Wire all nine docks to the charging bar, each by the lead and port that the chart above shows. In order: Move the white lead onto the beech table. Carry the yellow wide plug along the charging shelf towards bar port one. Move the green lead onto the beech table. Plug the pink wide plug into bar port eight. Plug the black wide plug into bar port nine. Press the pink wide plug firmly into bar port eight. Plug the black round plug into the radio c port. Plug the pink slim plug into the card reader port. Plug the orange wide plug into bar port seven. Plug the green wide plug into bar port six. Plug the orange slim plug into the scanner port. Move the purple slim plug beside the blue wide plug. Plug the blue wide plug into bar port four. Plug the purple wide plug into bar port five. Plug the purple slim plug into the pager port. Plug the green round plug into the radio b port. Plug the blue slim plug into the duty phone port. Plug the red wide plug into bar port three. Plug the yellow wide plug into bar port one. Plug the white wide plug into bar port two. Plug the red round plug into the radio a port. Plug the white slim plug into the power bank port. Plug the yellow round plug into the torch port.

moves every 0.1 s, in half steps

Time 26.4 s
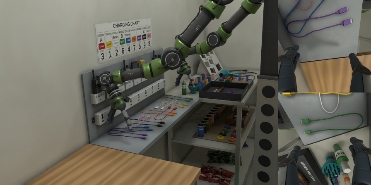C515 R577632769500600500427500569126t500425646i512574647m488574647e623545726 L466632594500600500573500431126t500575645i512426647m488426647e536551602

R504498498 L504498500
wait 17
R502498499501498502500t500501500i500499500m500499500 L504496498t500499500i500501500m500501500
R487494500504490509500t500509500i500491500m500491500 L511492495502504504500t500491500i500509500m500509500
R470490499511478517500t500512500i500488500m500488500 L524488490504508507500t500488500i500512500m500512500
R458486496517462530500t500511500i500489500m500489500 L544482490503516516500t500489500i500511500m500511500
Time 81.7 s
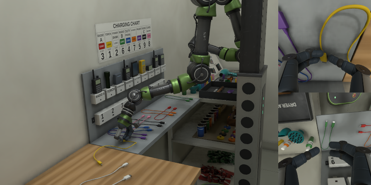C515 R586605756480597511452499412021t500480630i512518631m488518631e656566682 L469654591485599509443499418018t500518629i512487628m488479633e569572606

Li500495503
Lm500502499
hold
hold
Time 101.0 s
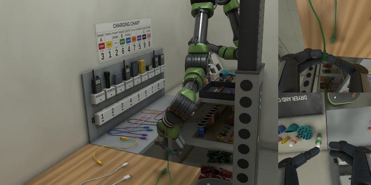C515 R589605771480597511452500412021t500480630i512518631m488518631e658567698 L524636513512598516415502553010t500513629i512486629m488487631e561557572

L540630545495522487500
L525608534496516493500
L512578520497510496500
L508552511
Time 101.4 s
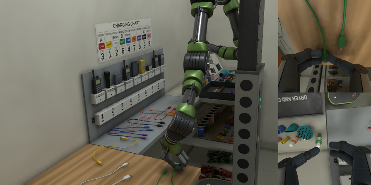C515 R589605771480597511452499412021t500480630i512518631m488518631e658566698 L528653518518597513420507560010t500513629i512486629m488487631e559555570

L503526504
L503510504t500489495i500515488m500515489
Lt500487494
Li500516488m500516489
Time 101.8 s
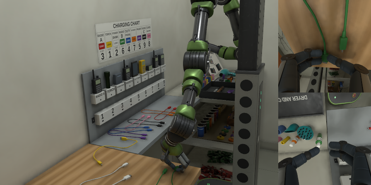C515 R589606772479597511452499412021t500480630i512518631m488518631e658566698 L529655518518598512421507561010t500514629i512486629m488487630e558553568

hold
L500500500
hold
hold
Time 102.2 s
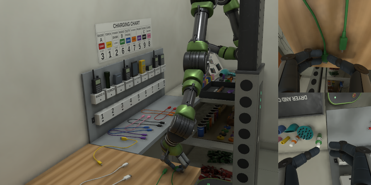C515 R589605771480597511452500412021t500480630i512518631m488518631e658567698 L529655518518597512421507561010t500514629i512486629m488487630e558553568

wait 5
Li500515490m500515490
Lt500494497i500508495m500508496
Lt500501500i500500501m500501500
Lt500502500i500498500m500498500
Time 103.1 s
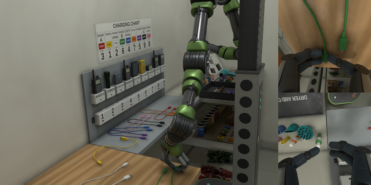C515 R589605771480597511452500412021t500480630i512518631m488518631e658566698 L529655518518597512421507561011t500515629i512486629m488487630e558553568

Lt500503500i500497500m500497500
Lt500503500i500496500m500496500
L502498502
Lt500504501i500499500m500498500
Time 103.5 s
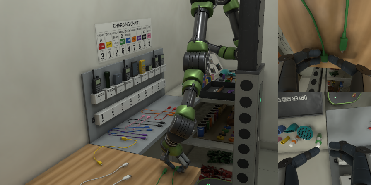C515 R589605771480597511452500412021t500480630i512518631m488518631e658567698 L529655518518598512421507561017t500517629i512482629m488484630e558553568

Li500501500
Lt500503501
hold
L501500504t500502501
L501504504
L503502504
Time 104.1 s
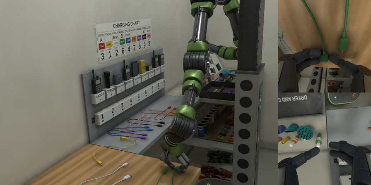C515 R589605771480597511452500412021t500480630i512518631m488518631e658566698 L529655518518598513421507561019t500519629i512484629m488483630e558553568

L503494504t500502502
L503482504
L501468504
L501466504i500499500m500499500
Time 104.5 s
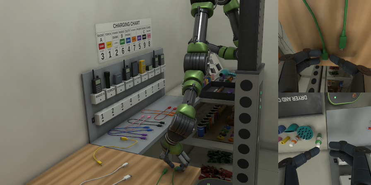C515 R589605771480597511452500412021t500480630i512518631m488518631e658567698 L529653518518598513421507561020t500520630i512484629m488483630e560556571

Lt500499499
Li500498501
L502496502
hold
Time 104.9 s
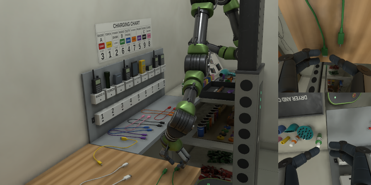C515 R589605771480597511452500412021t500480630i512518631m488518631e658566698 L529650518518598512421507561020t500520630i512482630m488482630e560557573

hold
L500496502
L495482507
L489464515498500502500
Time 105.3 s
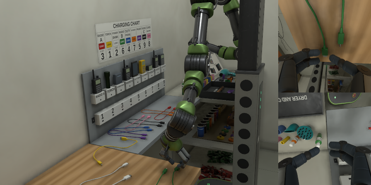C515 R589605771480597511452500412021t500480630i512518631m488518631e658566698 L529649518518598513421507561021t500520630i512482630m488482630e560557574

L474440532499502506500
L460420551500504508500
L439410578502506508500
L423410600502508508500
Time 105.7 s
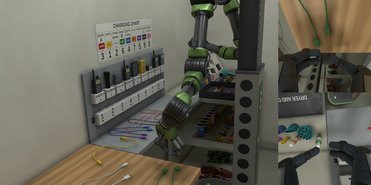C515 R589605771480597511452500412021t500480630i512518631m488518631e658566698 L522638526515598512422504562021t500519629i512482630m488482630e562564585

L413422620502508508500
L411434631501510506500
L412448639501508504500
L416458646501508504500
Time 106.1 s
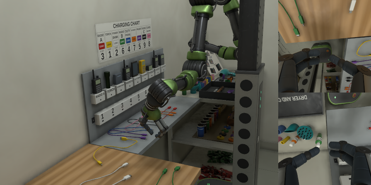C515 R589605771480597511452500412021t500480630i512518631m488518631e658566698 L507626546512599511425502566021t500520629i512482630m488482630e563569599

L424468653501506504500
L431474657501506504500
L444480663
L455484667502504502500
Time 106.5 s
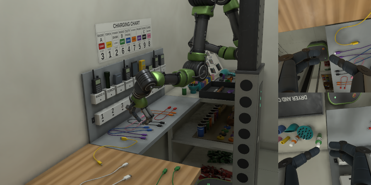C515 R589605771480597511452500412021t500480630i512518631m488518631e658566698 L496621569511599510427501569021t500520629i512482630m488482630e566571611

L472490671
L485496673
L501502673504500499500
L514504673
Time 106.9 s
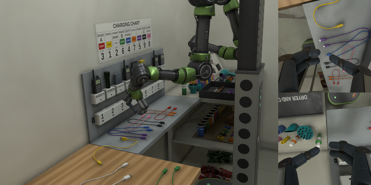C515 R589605772480597511452500412021t500480630i512518631m488518631e658566698 L491620602512599510428501570021t500520629i512482630m488482630e575572620

L525508670504498499500
L533512669504496499500
L541516667506494501500
L547520666506494501500
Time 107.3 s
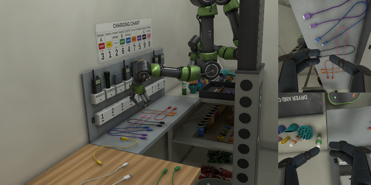C515 R589605772480597511452500412021t500480630i512518631m488518631e658566698 L494621627513599511428502569021t500520629i512482630m488482630e586572623

L550532661506492501500
L549546657506492499500
L540568645506490499500
L530588626505490497500
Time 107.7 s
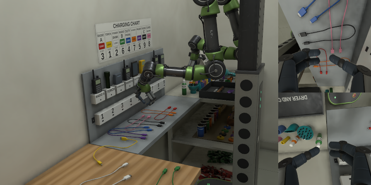C515 R589605772480597511452500412021t500480630i512518631m488518631e658566698 L502627655513598514425501566021t500519629i512482630m488482630e593571618

L514600597504492497500
L502598569501494496500
L494580542
L492558522500496498500
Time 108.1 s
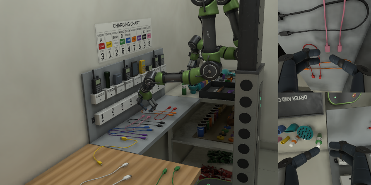C515 R589605772480597511452499412021t500480630i512518631m488518631e658566698 L505644672515598515422502562021t500519629i512482630m488482630e587572618

L496532509
hold
hold
hold
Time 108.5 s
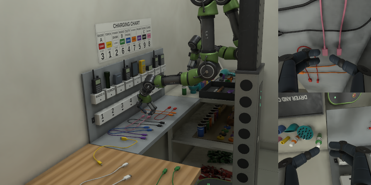C515 R589605772480597511452499412021t500480630i512518631m488518631e658566698 L504649673515598515421503561021t500519629i512482630m488482630e585572619

hold
L502506502
L505510503500498500500
L507514505
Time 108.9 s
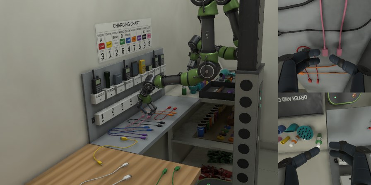C515 R589605772480597511452499412021t500480630i512518631m488518631e658566698 L504649673515598515421503561021t500519629i512482630m488482630e585572619

L507516505500496502500
L505522503
L504528499
L502528500
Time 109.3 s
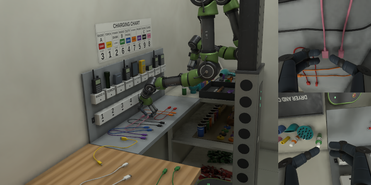C515 R589605772480597511452499412021t500480630i512518631m488518631e658566698 L505652674514598516420502560021t500519629i512482630m488482630e585572619

L502524498
L500514500
L502510498
hold
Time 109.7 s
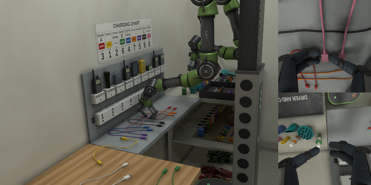C515 R589605772479597511452499412021t500480630i512518631m488518631e658566698 L505655674514598516420501560020t500518628i512482629m488482630e584572619

Lt500502502i500500502
hold
Lt500498502i500503502m500504501
Lt500496501i500504501
Li500504501m500505500
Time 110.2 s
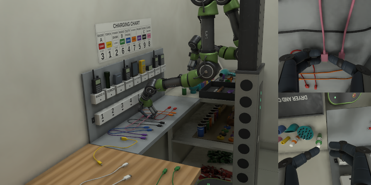C515 R589606772479597511452499412021t500480630i512518631m488518631e658566698 L504655674513598516420501560016t500517629i512484630m488484631e584572619

Lt500496501i500504501m500505500
Lt500501501i500499501m500501500
Lt500494496i500504498m500505497
Lt500487491i500509495m500510493
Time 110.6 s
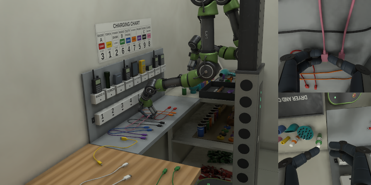C515 R589606772479597511452499412021t500480630i512518631m488518631e658566698 L505655674513598516420501560012t500515628i512485629m488487630e584572619

Lt500482487i500513493m500514491
Lt500484490i500512495m500513493
hold
Lt500487493i500513494
Lm500514492
hold
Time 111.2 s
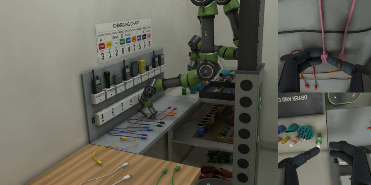C515 R589605772479597511452499412021t500480630i512518631m488518631e658566698 L505656674514598516420502560009t500513625i512485629m488487630e584572619

hold
R503486505 L504492497500502500500
R506470511 L505474495500506500500
R513452522 L509450492500516500500
R519440531 L514426487500530502500t500491496i500511494m500512493
